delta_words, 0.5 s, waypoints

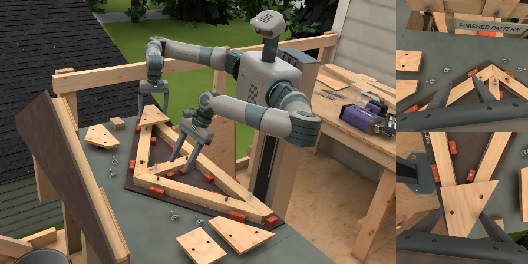R -139 881 1706, 0 100 0, -96 0 -29, 109. L 7 815 1191, -36 91 -23, -72 -11 68, 62. Base. Camera 977, 5 49 87, 100 -9 0

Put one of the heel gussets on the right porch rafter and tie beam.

R right 2 down 9 ccw 3 close 10 L right 0 B500500500
